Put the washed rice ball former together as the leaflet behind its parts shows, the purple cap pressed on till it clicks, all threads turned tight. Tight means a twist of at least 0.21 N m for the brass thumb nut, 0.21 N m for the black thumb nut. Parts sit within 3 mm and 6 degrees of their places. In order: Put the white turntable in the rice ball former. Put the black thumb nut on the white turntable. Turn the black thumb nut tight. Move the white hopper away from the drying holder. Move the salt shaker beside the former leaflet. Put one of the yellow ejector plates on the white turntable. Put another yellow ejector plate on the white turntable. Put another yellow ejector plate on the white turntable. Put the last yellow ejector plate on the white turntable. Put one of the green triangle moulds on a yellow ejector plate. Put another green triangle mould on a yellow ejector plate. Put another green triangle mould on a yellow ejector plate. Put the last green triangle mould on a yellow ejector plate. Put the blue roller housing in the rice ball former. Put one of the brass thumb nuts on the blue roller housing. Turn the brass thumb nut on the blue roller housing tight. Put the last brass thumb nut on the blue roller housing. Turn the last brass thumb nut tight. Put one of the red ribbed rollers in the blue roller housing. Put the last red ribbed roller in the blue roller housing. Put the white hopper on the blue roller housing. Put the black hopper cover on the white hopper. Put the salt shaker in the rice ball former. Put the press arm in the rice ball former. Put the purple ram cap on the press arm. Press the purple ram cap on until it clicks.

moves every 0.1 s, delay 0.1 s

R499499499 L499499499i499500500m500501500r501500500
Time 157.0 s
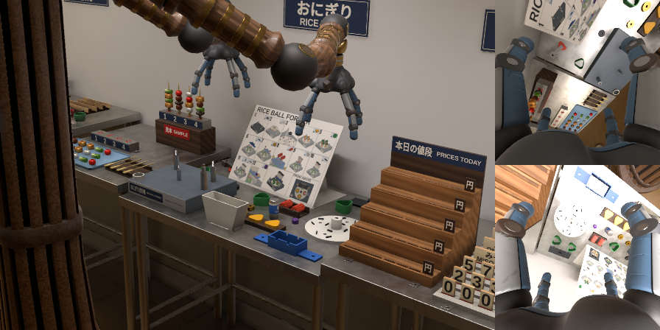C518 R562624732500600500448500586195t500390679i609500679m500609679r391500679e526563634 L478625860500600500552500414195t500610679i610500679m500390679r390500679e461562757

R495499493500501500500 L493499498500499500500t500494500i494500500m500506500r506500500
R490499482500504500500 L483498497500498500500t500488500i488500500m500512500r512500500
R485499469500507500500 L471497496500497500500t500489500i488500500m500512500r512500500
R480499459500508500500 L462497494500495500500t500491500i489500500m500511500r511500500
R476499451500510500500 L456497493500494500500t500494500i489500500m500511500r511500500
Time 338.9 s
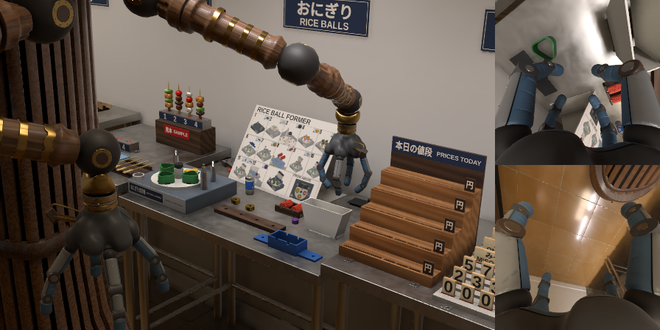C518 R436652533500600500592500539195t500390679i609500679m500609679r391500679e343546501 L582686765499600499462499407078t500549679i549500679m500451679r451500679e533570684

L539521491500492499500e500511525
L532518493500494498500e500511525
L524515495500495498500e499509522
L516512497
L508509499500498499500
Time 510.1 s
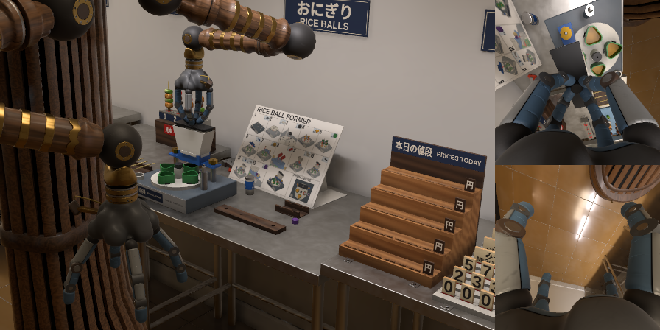C518 R444652542500600500592500539195t500390679i609500679m500609679r391500679e352546510 L455645823498600499478498403017t500517678i519500678m500480678r482500679e539568762

L499502501
L499502500
L499502500
L499502500
hold
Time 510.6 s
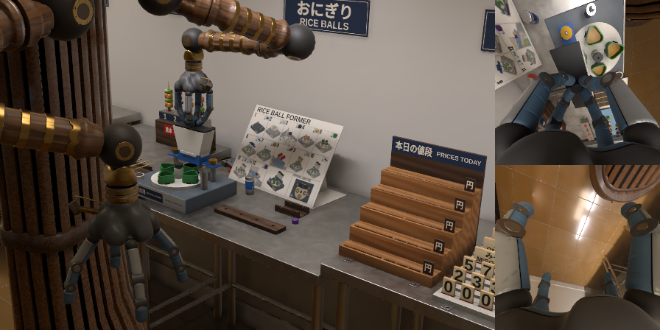C518 R444652542500600500592500539195t500390679i609500679m500609679r391500679e352546510 L454647823498600499478499402017t500517678i519500678m500480678r482500679e538568762

hold
L499500501
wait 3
L499500500t500492496i489499494m500511494r512499493
Lt500501500i499500500m500501500r501500500
Li501500500m500499500r499500500
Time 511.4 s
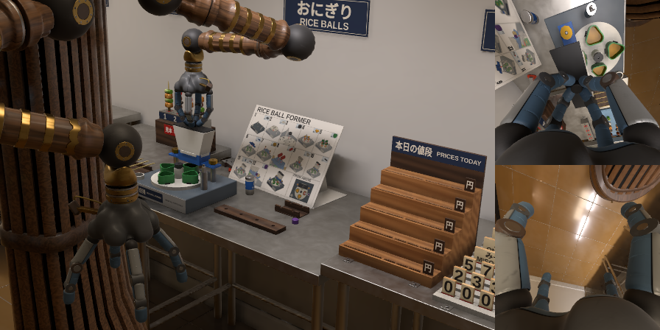C518 R444652542500600500592500539195t500390679i609500679m500609679r391500679e352546510 L454647823498600499478499402017t500517678i520500678m500480679r482500679e538569762

Lt500502500i501500500m500499500r499500500
Lt500501499i502500499m500498499r498500499
Lt500502499i502500499m500498499r498500499
Lt500508500i508500500m500492500r490500499
Lm500493500r492500500
Lt500506501i505500500m500495500
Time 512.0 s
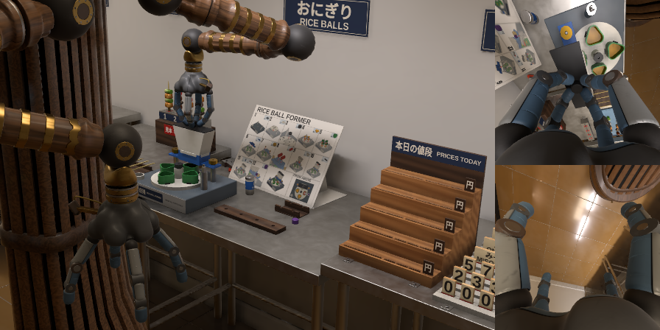C518 R444652542500600500592500539195t500390679i609500679m500609679r391500679e352546510 L454647823498600499478499402026t500522677i524500678m500476678r478500678e538569762

Li502500501
hold
hold
L499494500t500507501i506500500m500494501r494500501
L500487500t500511500i511500499m500490500r489500500
L505481500t500510500m500491500e506486498
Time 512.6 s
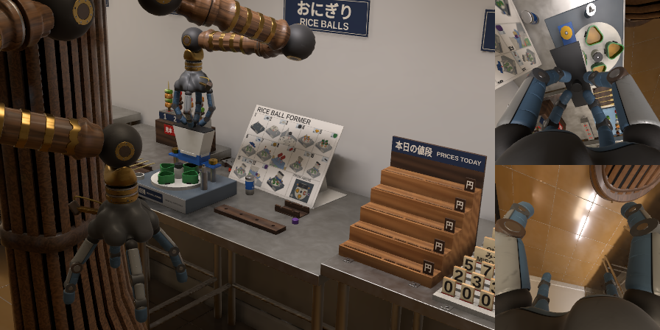C518 R444652542500600500592500539195t500390679i609500679m500609679r391500679e352546510 L454646823498600499478499402043t500532679i531500679m500469679r469500679e538568762

L512477499i506500500
L527478496500500499500
L542484494
L551496493500501500500e517485457
L554508493e514488455
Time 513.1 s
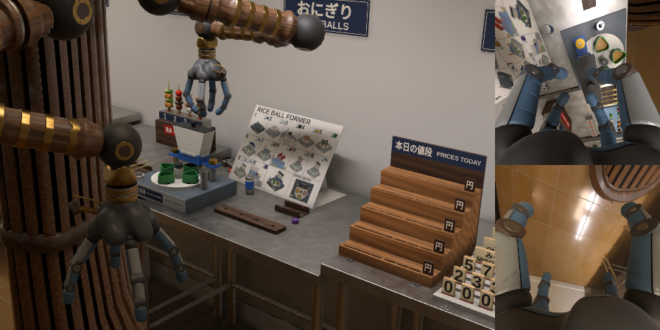C518 R444652542500600500592500538195t500390679i609500679m500609679r391500679e352546510 L470636821499600500478499403058t500539679i539500679m500461678r461500679e545560753

L550520493500501499500e509497459
L545530494e504505465
L539539496e501510472
L534545497500501499500e498513479
L526550497e495519485
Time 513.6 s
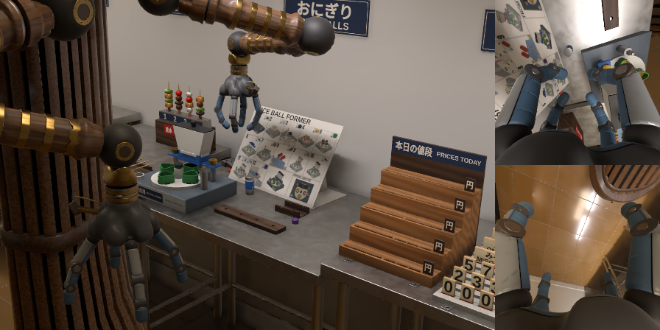C518 R444652542500600500592500539195t500390679i609500679m500609679r391500679e352546510 L496651817499600500476499403058t500539679i539500679m500461678r461500679e549559732

L519552498501501498500e493523490
L512550499e492523496
L506545500e492521499
L502538500e492519501
L500531500e493516501
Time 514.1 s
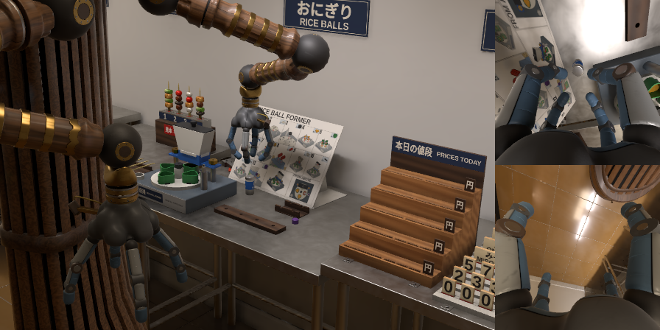C518 R444652542500600500592500539195t500390679i609500679m500609679r391500679e351546510 L504678816500600500475500403058t500539679i539500679m500461678r461500679e545571728

L500523501e495511501
L499516501
L499509500
L499505500
hold
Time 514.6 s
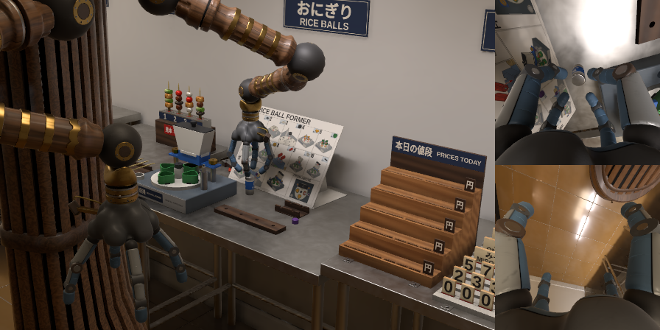C518 R444652542500600500592500539195t500390679i609500679m500609679r391500679e351546510 L505688816500600500475500403058t500539679i539500679m500461678r461500679e542577729

hold
hold
L499508500t500495500i495500500m500504500r505500500
L499516499499501500500
L499516499i495500500
L500513500t500495500i495500500m500504500r505500500
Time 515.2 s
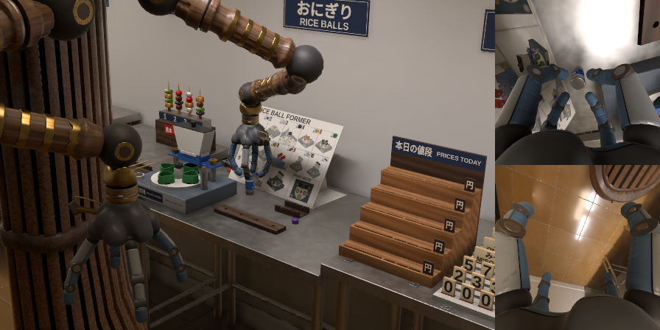C518 R444652542500600500592500539195t500390679i609500679m500609679r391500679e352546510 L504692816500600500475500403052t500536679i536500679m500464678r464500679e541580729

L499510500i495500500m500504500r505500500
L499506501t500496500i495500500m500504500r505500500
L499502501t500495500i495500500m500504500r505500500
Li495500500m500504500r505500500
L499500500t500495500i495500500m500504500r505500500
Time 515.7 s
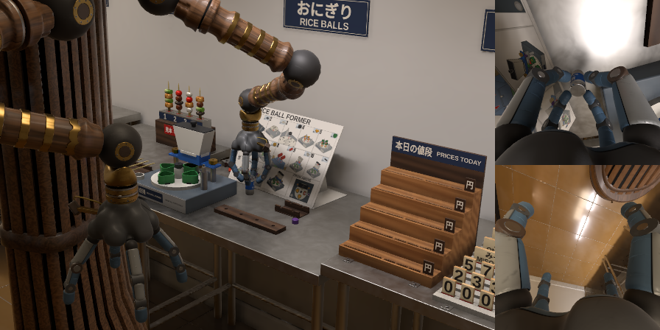C518 R444652542500600500592500539195t500390679i609500679m500609679r391500679e352546510 L504697816500600499474500403041t500530679i530500679m500469679r470500679e540582730

Lt500495500i495500500m500504500r505500500
Lt500495500i495500500m500504500r505500500
Lt500495500i494500500m500504500r506500500
Lt500501500i499500499m500505500r501500499
Lt500498498i495500497m500504498r505500497
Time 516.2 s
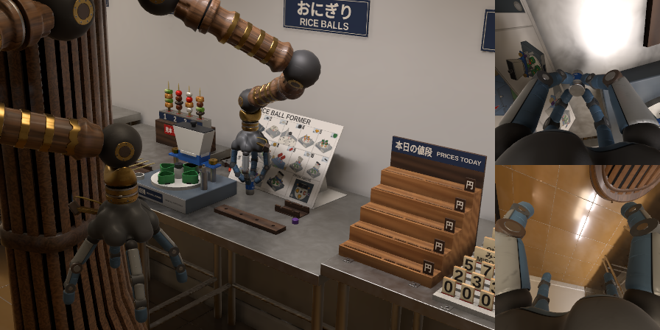C518 R444652542500600500592500539195t500390679i609500679m500609679r391500679e352546510 L504697816500600500474500403029t500523679i524500680m500474679r476500680e540582730

L499499501t500493496i488500494m500510495r512500494
L499494501t500487494i482500491m500515492r518500491e503495499
L500487500t500487494i481500490m500516491r519500490e505491498
L500477500e507487496
L499466501t500489494e509482495
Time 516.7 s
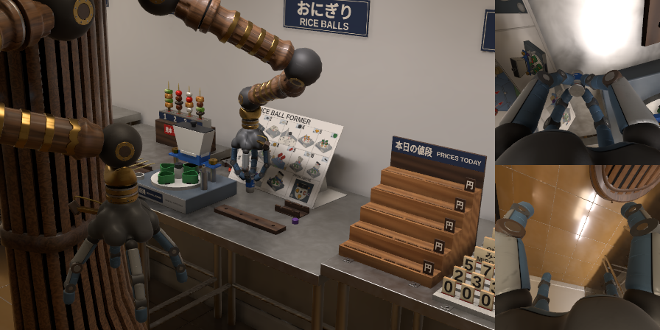C518 R444652542500600500592500539195t500390679i609500679m500609679r391500679e352546510 L505694816500600500474500403026t500522678i523500679m501476678r477499679e541580729

L500453501500499500500m499516492r518501491e512475495
L498444500500498501500e514469495
L497438500500498501500e513466496
L494436500499497500500e512466498
L487437500499496500500e510467503
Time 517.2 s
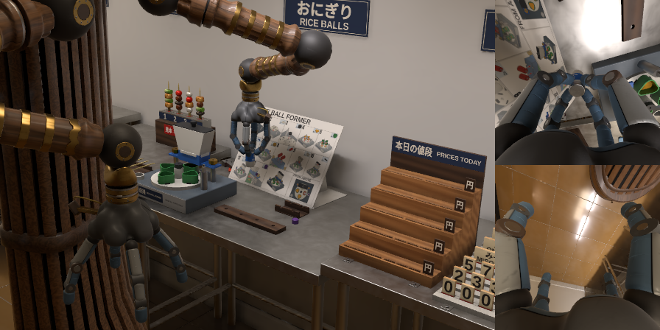C518 R444652542500600500592500539195t500390679i609500679m500609679r391500679e352546510 L504667816500600501476501403026t500522678i523500679m501476678r477499679e547566727

L479439501499495500500e508471507
L470444501499494500500e506474513
L461450500499493501500e503477521
L451459500499493501500e500483530
L444468501500492500500e496491539
